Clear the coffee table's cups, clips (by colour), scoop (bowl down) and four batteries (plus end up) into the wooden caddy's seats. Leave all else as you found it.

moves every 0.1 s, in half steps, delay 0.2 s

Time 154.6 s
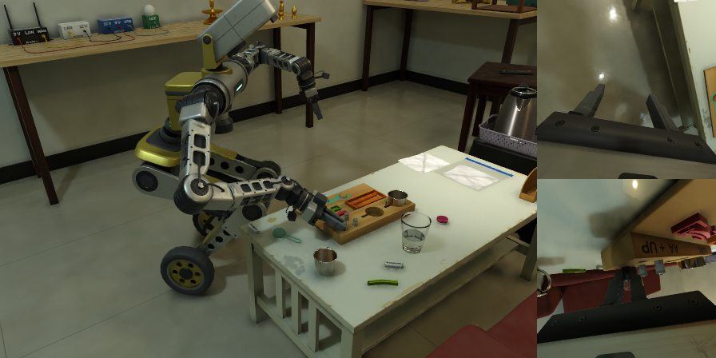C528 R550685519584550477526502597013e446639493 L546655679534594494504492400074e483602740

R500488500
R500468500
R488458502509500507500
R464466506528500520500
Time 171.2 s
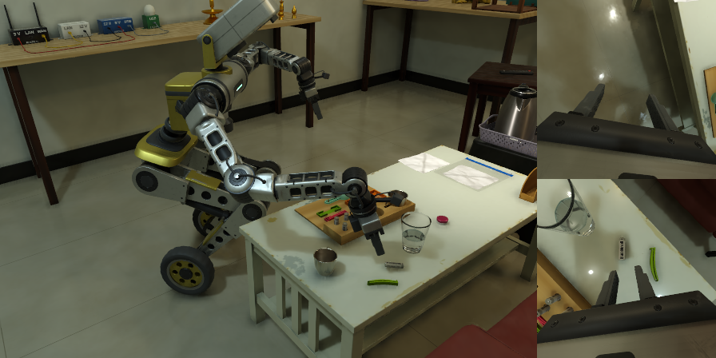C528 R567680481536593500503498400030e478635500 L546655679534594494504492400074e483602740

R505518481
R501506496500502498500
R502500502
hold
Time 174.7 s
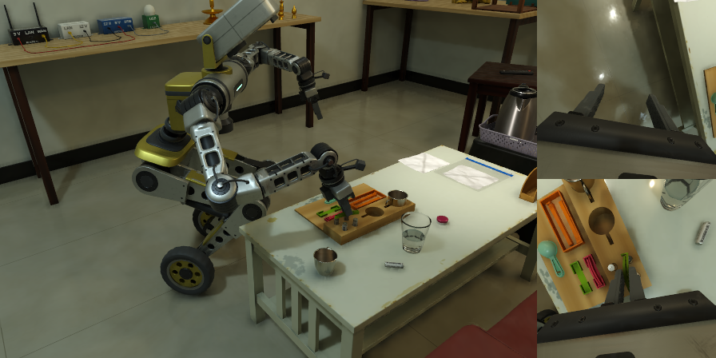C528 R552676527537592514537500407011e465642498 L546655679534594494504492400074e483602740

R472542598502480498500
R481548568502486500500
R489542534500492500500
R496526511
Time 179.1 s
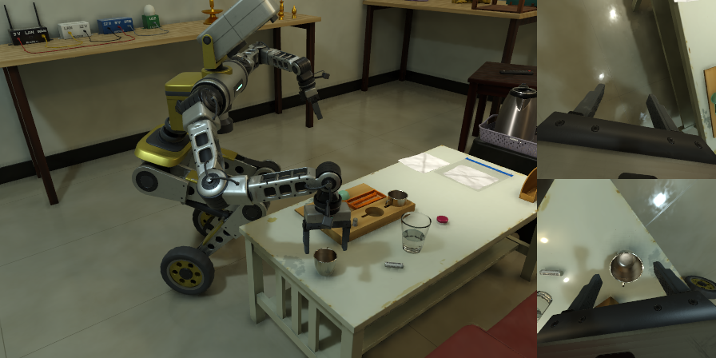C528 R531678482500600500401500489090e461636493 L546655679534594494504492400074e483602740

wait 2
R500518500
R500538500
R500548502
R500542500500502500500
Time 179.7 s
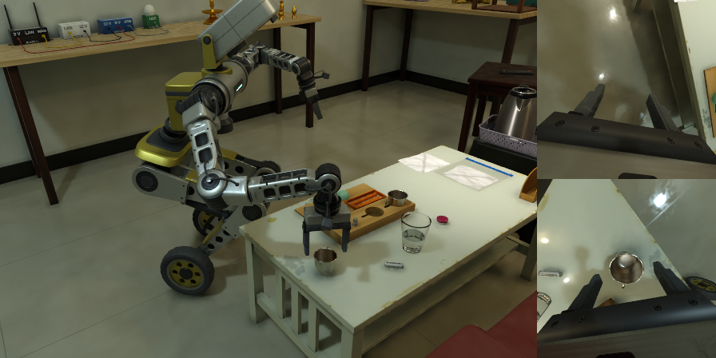C528 R531680482500600500401500489090e461636493 L546655679534594494504492400074e483602740

R500528500
hold
hold
R500500500500500500462
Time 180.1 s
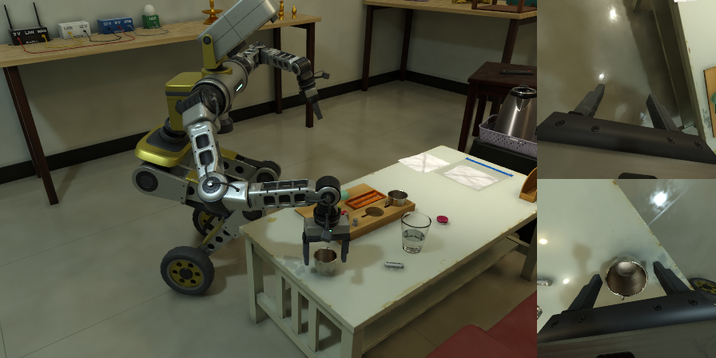C528 R531688482500600500400500490090e460639495 L546655679534594494504492400074e483602740

hold
hold
hold
hold
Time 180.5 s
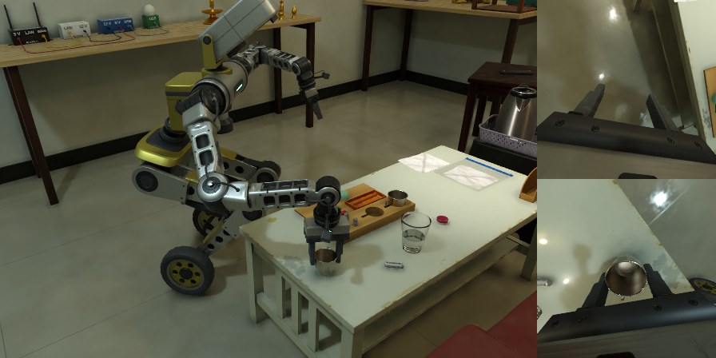C528 R531688482500600500400500490059e460639495 L546655679534594494504492400074e483602740

R500498500500500500492
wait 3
R502482502500498498500
R505462507500492498500
R521442527500468500500
R538436548500442502500
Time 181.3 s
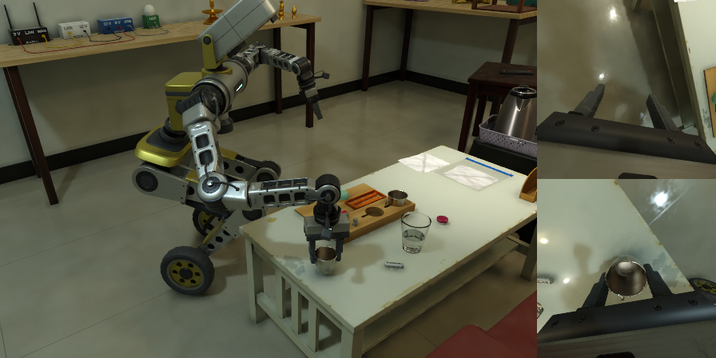C528 R531685483500600500401500489059e460639495 L546655679534594494504492400074e483602740

R552444566500424500500
R557458576502412500500
R562472581500406500500e561478516
R562480581500406500500e564476520
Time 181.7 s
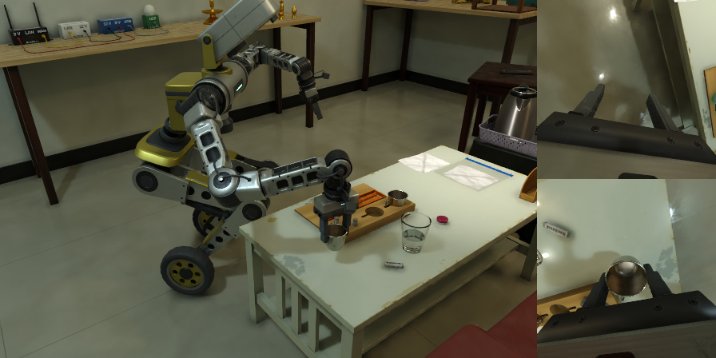C528 R540673494500600500415500447059e468636496 L546655679534594494504492400074e483602740

R562486581500408500500e564484530
R562492581502406500500
R562496581502406498500
R562502579500406498500
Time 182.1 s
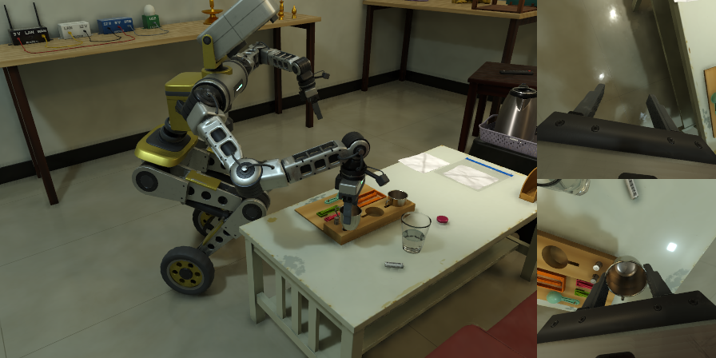C528 R551670509500600500460500408059e482632501 L546655679534594494504492400074e483602740

R562506581500406500500
R562510581500406500500
R560516579500408498500
R554524572500414498500
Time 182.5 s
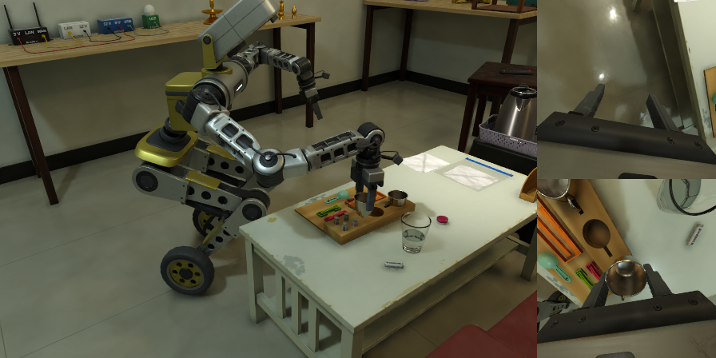C528 R566670528499600500536501407059e496629511 L546655679534594494504492400074e483602740

R541530552500438500500
R526530532500462500500
R511520514502482498500
hold
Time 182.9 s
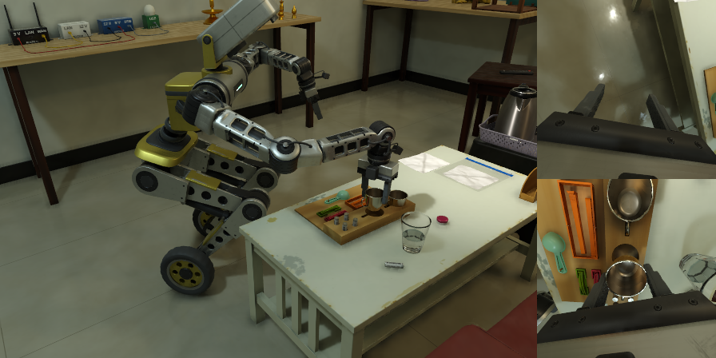C528 R576675541499600500578501438059e506627524 L546655679534594494504492400074e483602740

hold
hold
hold
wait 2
R500516500498500502500
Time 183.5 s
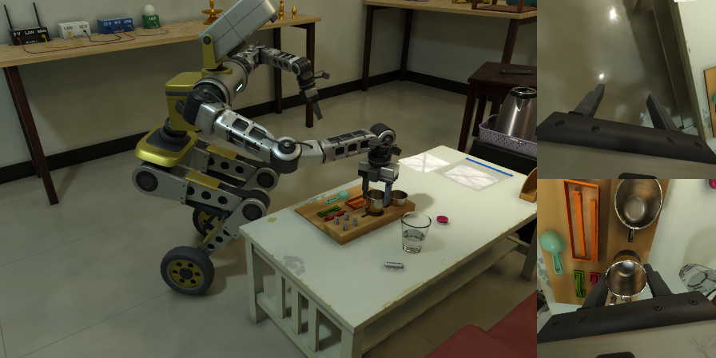C528 R577677542500600501581500442059e507628525 L546655679534594494504492400074e483602740

R502532500496502503500
R502542502
R500538500
R498524500
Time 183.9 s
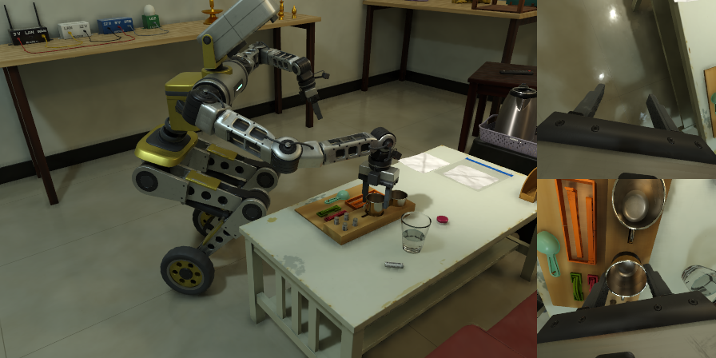C528 R577681542499600499581500441059e507628527 L546655679534594494504492400074e483602740

hold
hold
hold
R500500500500500500515
hold
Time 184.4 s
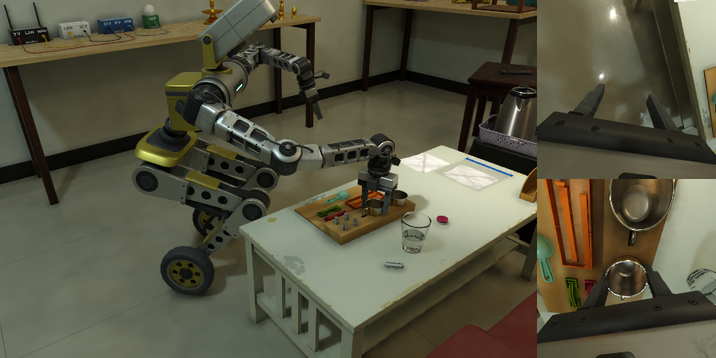C528 R577686542499600499581500441059e507630528 L546655679534594494504492400074e483602740

hold
hold
R500490500
R500472500
R498448500
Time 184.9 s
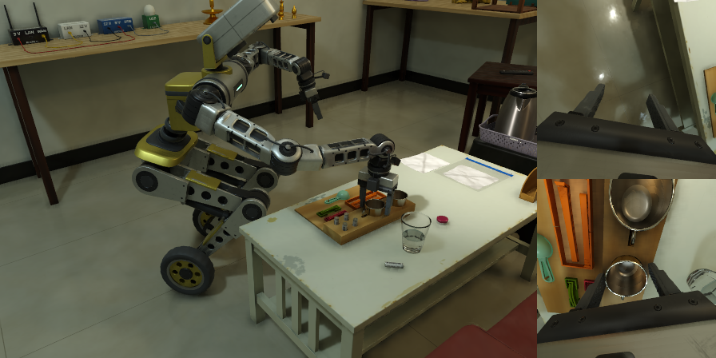C528 R577686542499600499581500441074e507630528 L546655679534594494504492400074e483602740

R494428501
R478416502e495472468
R454408506
R432410507e472478442
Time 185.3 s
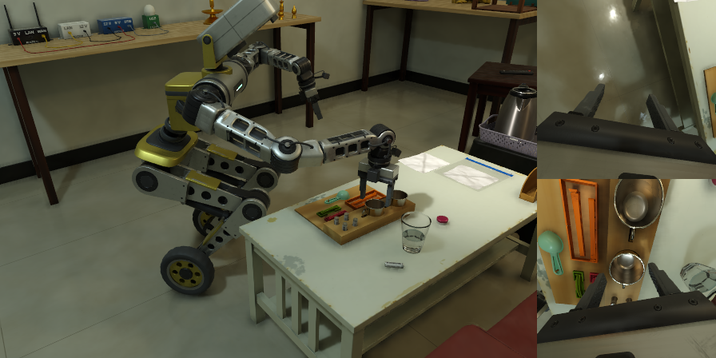C528 R576676543499600499581500441074e507627526 L546655679534594494504492400074e483602740

R418418509e464462431
R409430511e460446428
R407440511e454444433
R416454510e461446448
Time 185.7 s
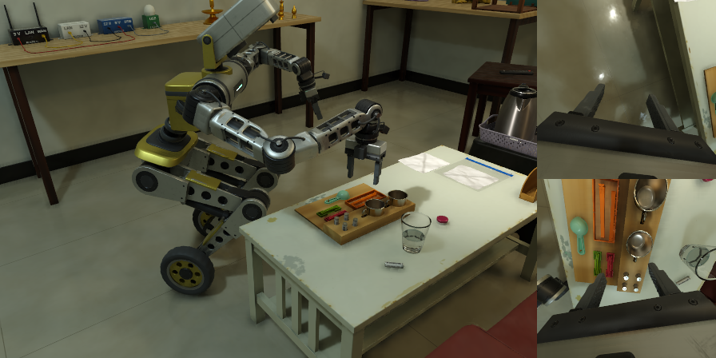C528 R564657544500600499581499441074e501621514 L546656679534594494504492400074e483602740

R437468508e470458464
R463482506e480474479
R484494503
hold
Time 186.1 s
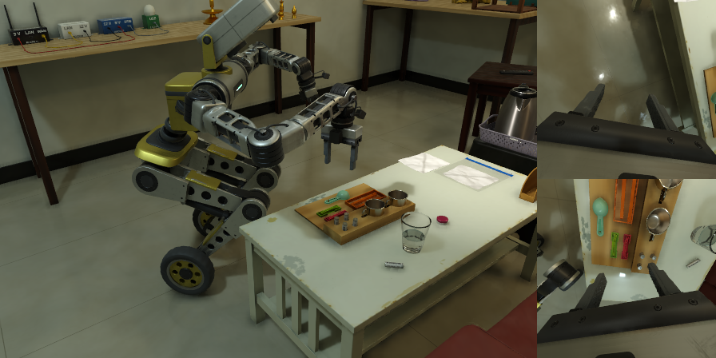C528 R548647546500600499581499441074e493610502 L546655679534594494504492400074e483602740

R500500500
hold
hold
hold
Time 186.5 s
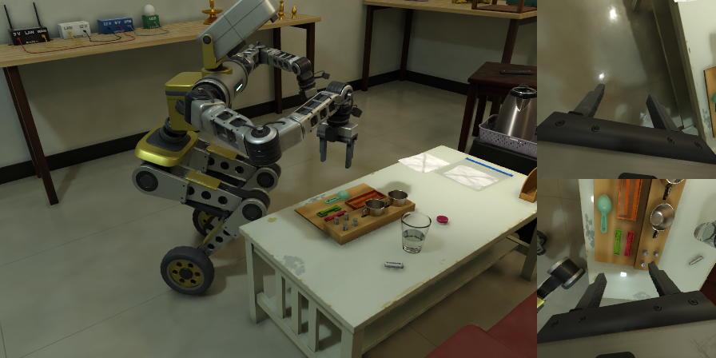C528 R545646546499600499581500441074e492609501 L546656679534594494504492400074e483602740

hold
hold
hold
hold
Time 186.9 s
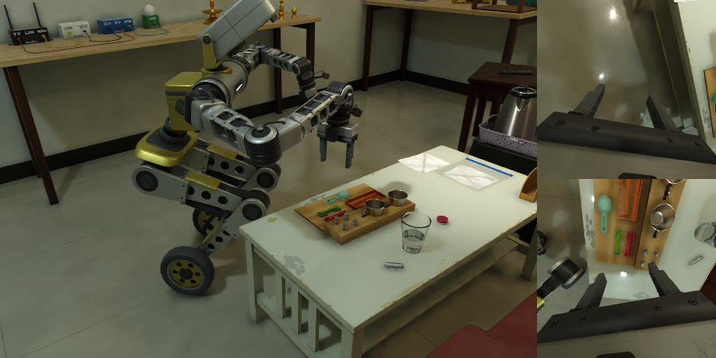C528 R545646546499600499581500441074e492609501 L546655679534594494504492400074e483602740

hold
hold
hold
hold
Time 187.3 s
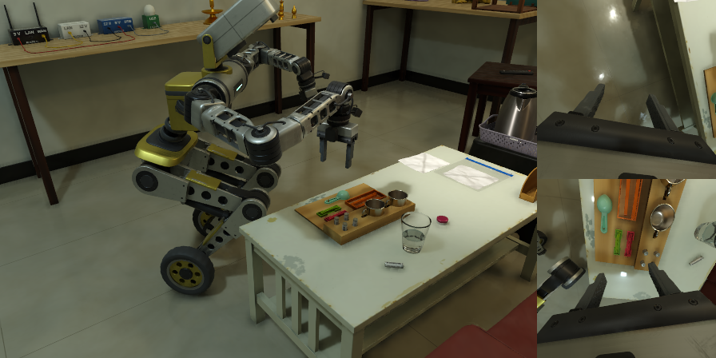C528 R545646546499600499581500441074e492609501 L546655679534594494504492400074e483602740

done
